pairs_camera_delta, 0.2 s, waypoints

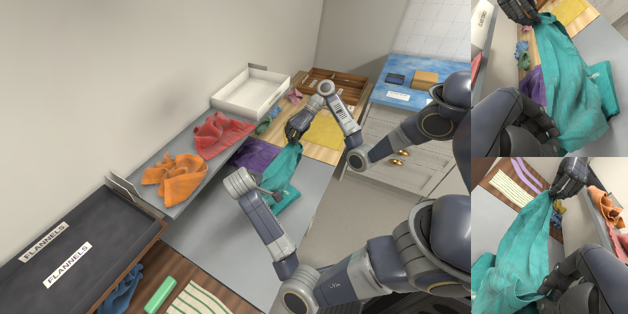R 256 -68 995, -14 70 70, -74 39 -55, 0, tips 17 41 123, 22 56 126, 4 56 125, -13 50 121, -28 52 109. L 59 133 820, -5 66 75, -39 68 -63, 0, tips 15 -44 122, 21 -57 125, 4 -55 124, -13 -51 122, -27 -53 109. Base. Camera 978, -8 -70 -71

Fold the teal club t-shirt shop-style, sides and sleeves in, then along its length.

R: position x=-3 y=-22 z=-23 rotation rx=-0.1 ry=-0.1 rz=-0.1 thumb thumb_x=+0 thumb_y=+13 thumb_z=-5 index index_x=-1 index_y=-9 index_z=-3 middle middle_x=+0 middle_y=-5 middle_z=-2 ring ring_x=+0 ring_y=+0 ring_z=+0 little little_x=+0 little_y=+2 little_z=+0 | L: position x=-3 y=-22 z=-23 rotation rx=+0.1 ry=+0.1 rz=-0.1 grip=+1 thumb thumb_x=+2 thumb_y=-8 thumb_z=-3 index index_x=-1 index_y=+9 index_z=-3 middle middle_x=+0 middle_y=+0 middle_z=-1 ring ring_x=+0 ring_y=+0 ring_z=+0 little little_x=+0 little_y=-1 little_z=+0 | base forward=+0 left=+0 turn_left=+0.0
